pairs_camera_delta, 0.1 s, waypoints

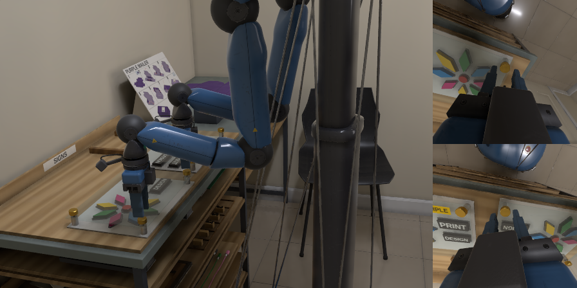R -98 58 1637, 6 94 35, 4 35 -94, 35. L -200 172 1350, 5 93 35, -15 36 -92, 35. Base. Camera 1533, -5 -94 -35

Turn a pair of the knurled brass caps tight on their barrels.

R: position x=+1 y=+9 z=+3 rotation rx=+0.0 ry=-0.1 rz=+0.7 | L: position x=+1 y=+9 z=+3 rotation rx=-0.1 ry=+0.4 rz=+0.2 | base forward=+0 left=+0 turn_left=+0.0
